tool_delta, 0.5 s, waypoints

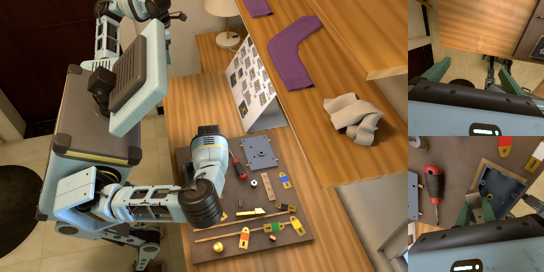R -44 1062 688, 0 100 0, -70 0 -71, 26. L -208 828 1111, 0 100 0, 13 0 -99, 110. Base. Camera 1152, -6 78 63, 100 7 0

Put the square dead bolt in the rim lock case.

R553567502499499570490 L500500500500500500500
